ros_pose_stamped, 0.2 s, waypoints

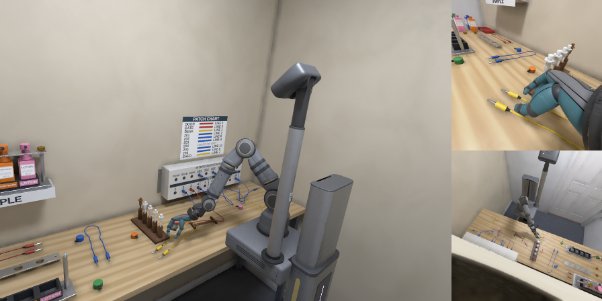R 358 344 69, -22 55 -81, 92 38 0, 15, tips 12 20 105, 13 59 105, 6 37 62. Base. Camera -511 926 777, 69 -68 -26, -68 -73 11
pose: {position: {x: 0.3584, y: 0.3441, z: 0.0688}, orientation: {x: -0.527, y: -0.791, z: -0.174, w: 0.257}}
gripper: {position: 0.0150}
thumb: {thumb_x: 0.0124, thumb_y: 0.0201, thumb_z: 0.1045}
index: {index_x: 0.0126, index_y: 0.0588, index_z: 0.1053}
middle: {middle_x: 0.0057, middle_y: 0.0367, middle_z: 0.0622}
base: {forward: 0.0000, left: 0.0000, turn_left: 0.000}

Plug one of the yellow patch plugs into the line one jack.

pose: {position: {x: 0.3514, y: 0.3545, z: 0.0490}, orientation: {x: -0.519, y: -0.796, z: -0.169, w: 0.260}}
thumb: {thumb_x: 0.0125, thumb_y: 0.0201, thumb_z: 0.1047}
middle: {middle_x: 0.0056, middle_y: 0.0368, middle_z: 0.0624}
base: {forward: 0.0000, left: 0.0001, turn_left: 0.000}
